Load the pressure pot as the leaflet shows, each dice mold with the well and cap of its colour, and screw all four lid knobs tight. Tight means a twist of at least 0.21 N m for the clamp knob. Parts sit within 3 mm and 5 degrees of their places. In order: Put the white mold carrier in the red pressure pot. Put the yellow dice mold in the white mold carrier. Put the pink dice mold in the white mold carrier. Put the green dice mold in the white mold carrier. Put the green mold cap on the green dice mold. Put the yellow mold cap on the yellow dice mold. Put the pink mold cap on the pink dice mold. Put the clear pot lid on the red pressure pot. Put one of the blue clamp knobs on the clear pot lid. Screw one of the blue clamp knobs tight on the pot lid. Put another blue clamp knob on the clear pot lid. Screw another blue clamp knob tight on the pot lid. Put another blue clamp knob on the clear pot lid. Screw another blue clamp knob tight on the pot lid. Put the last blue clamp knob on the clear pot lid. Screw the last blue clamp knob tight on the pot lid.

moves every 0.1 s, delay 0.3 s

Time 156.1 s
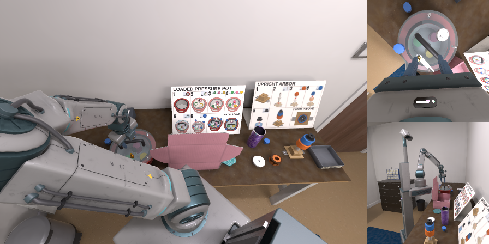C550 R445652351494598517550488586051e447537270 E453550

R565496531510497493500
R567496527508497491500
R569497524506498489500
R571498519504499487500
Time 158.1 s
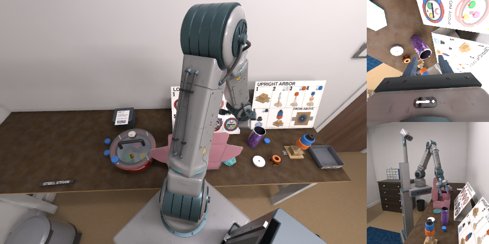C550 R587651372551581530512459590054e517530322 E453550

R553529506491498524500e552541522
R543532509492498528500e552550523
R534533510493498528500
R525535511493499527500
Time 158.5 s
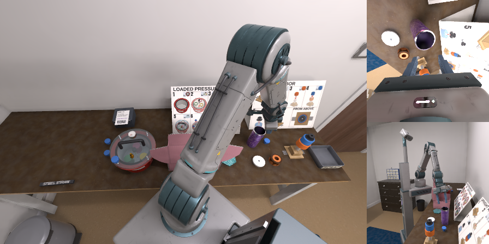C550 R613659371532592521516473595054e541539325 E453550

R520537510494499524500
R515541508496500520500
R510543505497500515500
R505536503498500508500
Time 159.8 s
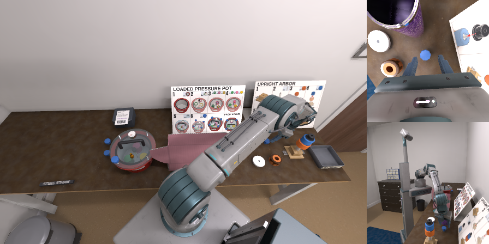C550 R630691377475597506522500598054e578594335 E453550

R496522497
R496520498
R498515499
R500508500
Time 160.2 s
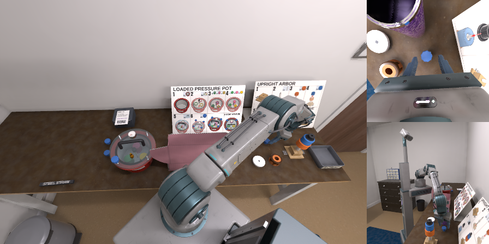C550 R629695376475597506522500598054e578594335 E453550

hold
hold
R501501499500500500460
R501501499500500500460
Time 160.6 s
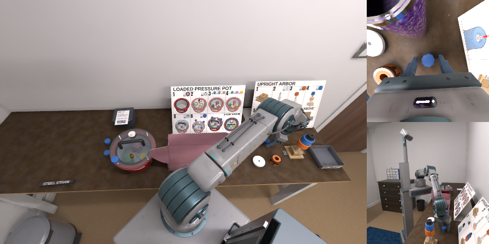C550 R627701375475597506522500598054e578598335 E453550

R501501499500500500460
R500501500500500500490
R500500500500500500490
R501500500500500500490
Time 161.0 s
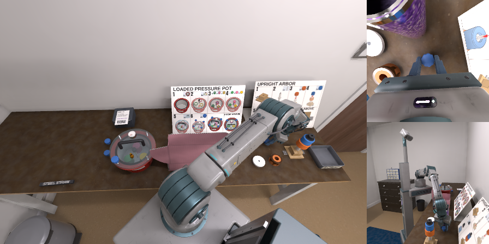C550 R627701375475597506522500598031e578598335 E453550

R501501499
hold
hold
hold
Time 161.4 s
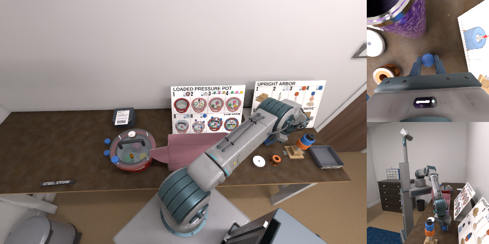C550 R627701376475597506522500598031e578597336 E453550

hold
R501494500
R501485500
R500469502502497498500
R498458506505492494500
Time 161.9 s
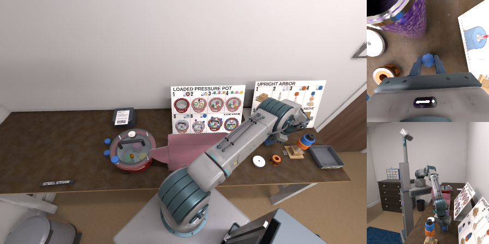C550 R627701375475597506522500598031e578597335 E453550

R495452516510482485500
R490455524514472477500
R486462526514466472500
R482471525512464470500
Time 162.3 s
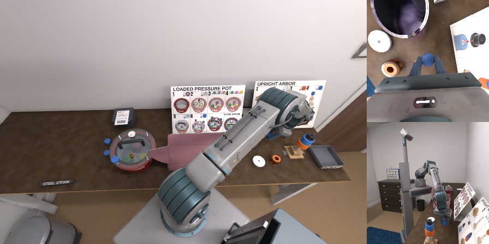C550 R627687378481598509514494599031e575586335 E453550

R479476523509464469500
R474479522506463469500
R467480518503463469500
R459481514501463470500
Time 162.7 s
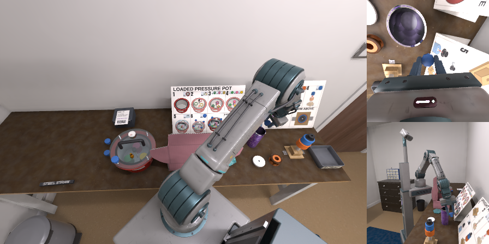C550 R620672389512596526459481589031e563561331 E453550

R449481508498463472500
R441482502495463475500
R437484497494465480500
R436487493493468484500
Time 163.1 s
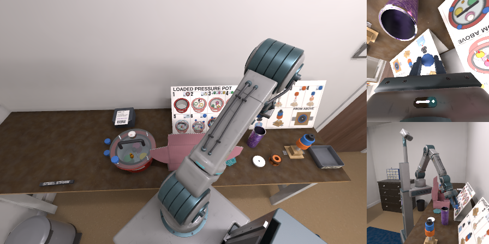C550 R605663397534584542415508553031e552548327 E453550

R436488490493469487500
R434488489493470489500
R434488489493469490500
R434489489493469491500
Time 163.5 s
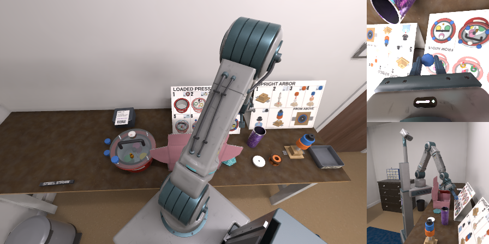C550 R577656396533579552407536504031e536537325 E453550

R434489490493468492500
R434488491493467491500
R435488492494466490500
R434489492494465489500
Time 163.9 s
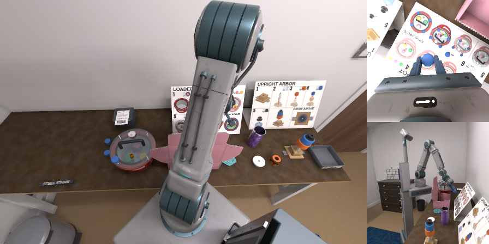C550 R549651393520581556422547459031e522529317 E453550

R434491491494464487500
R434492489494463486500
R434495487493462484500
R435498485492462482500
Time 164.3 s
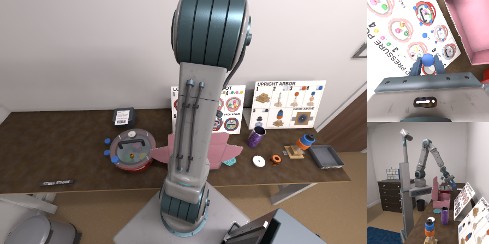C550 R520646390505584554460551424031e512524308 E453550

R435502484491462481500
R436504482490462480500
R437507480489461479500
R439510479488462479500
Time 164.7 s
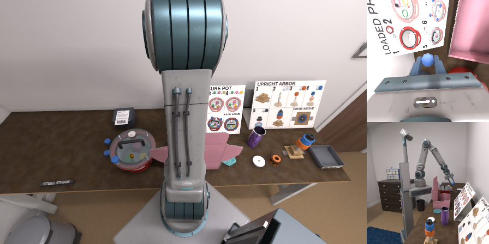C550 R492644385499589545519544412031e503522303 E453550

R446514481488466481500
R457517483489471485500
R474517489492482491500
R489515494496492496500
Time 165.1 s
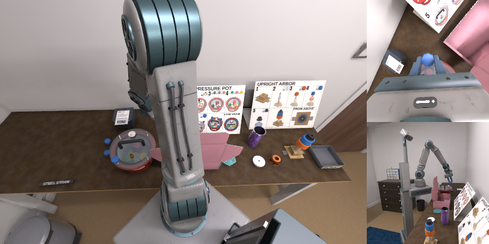C550 R465647378507595530573515434031e496524308 E453550

R497509498
R500504499
hold
hold
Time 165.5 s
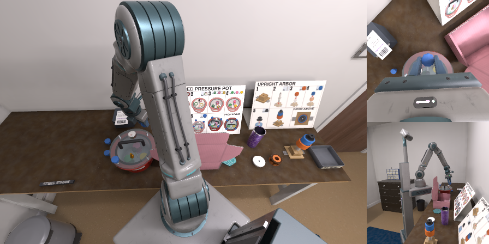C550 R455654375513597522588499452031e489528318 E453550

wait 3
R502506499
R503513498
R503522498
R502526498
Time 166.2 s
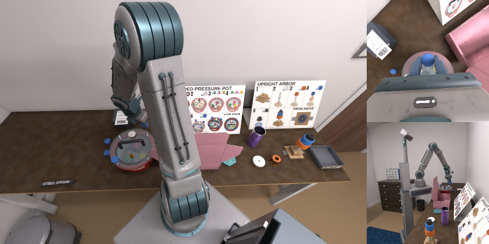C550 R455654375513597522587500451031e489529319 E453550

R502523498
R501515499
R501510499
R501508499
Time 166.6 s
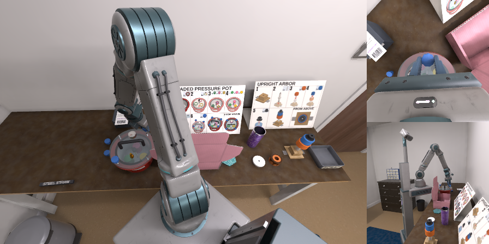C550 R456663374513597522587500451031e485532323 E453550

R501507499
R501506499
hold
hold
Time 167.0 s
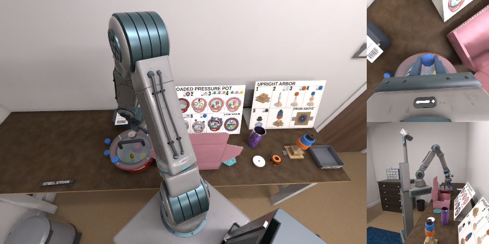C550 R456667374513597523587500452031e482534326 E453550

R501501499 B500500500
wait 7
R501501499500500500512
hold
hold
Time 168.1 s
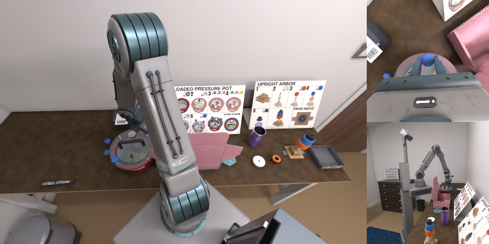C550 R456668374513597523588500452031e481535327 E453550

R501501499496493502500
R502501500489481505500
R503501501484470506500
R502500500483463505500
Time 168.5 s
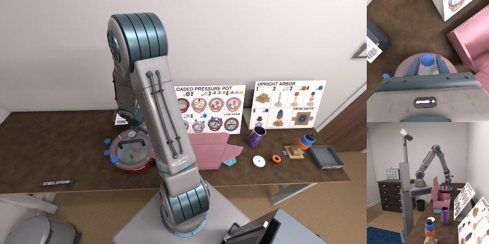C550 R456668374513597522588499452043e481535327 E453550

R500500499488458502500
R500500499495455501500
R500500499499454501500
R501500498500456500500
